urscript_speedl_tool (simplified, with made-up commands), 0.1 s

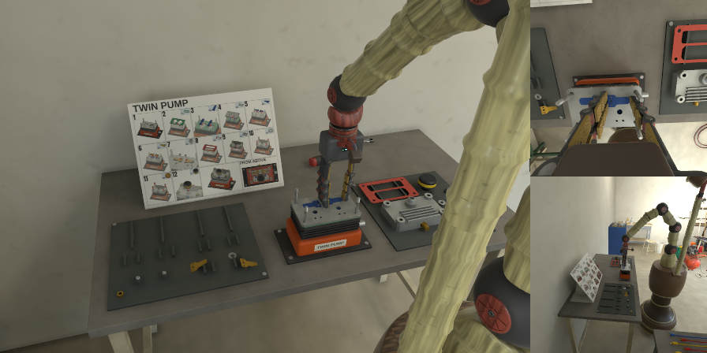R 177 649 820, 0 100 0, 97 0 26, 44. Base. Camera 1582, 0 59 81, 100 0 0

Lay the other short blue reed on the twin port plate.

speedl(in_tool([0.000, -0.001, -0.004, 0.00, 0.00, 0.00]), a=5)
rq_move(148)
set_base([0.000, 0.000, 0.00])
